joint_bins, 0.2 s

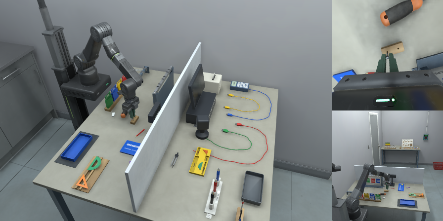R joints 23 53 69 0 59 -11, 580 -294 61, -1 0 -100, 22 98 0, 8. Torso joints 485. Base. Camera 1281 -1401 1162, -30 71 -64, 93 36 -4

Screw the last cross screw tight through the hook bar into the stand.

128 116 123 128 144 84 0 128 128 128 128
